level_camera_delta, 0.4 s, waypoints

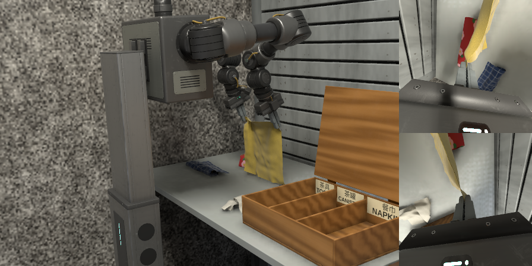R 294 374 1846, 35 93 14, 81 -37 45, 2. L 179 375 2052, 32 93 19, -81 37 -46, 2. Base. Camera 639, -1 21 98, 100 6 0

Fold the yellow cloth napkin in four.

R500500500500500500498 L500500500500500500498 B500500500
